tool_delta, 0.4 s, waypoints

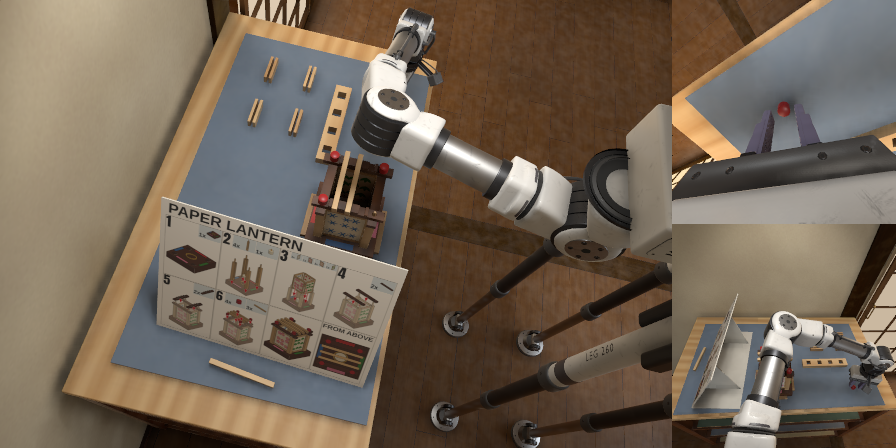R 243 1013 845, 0 100 0, -47 0 -88, 30. Base. Camera 1852, 9 90 43, 100 -10 0

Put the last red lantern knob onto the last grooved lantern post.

R500500516500500501501 B500500500
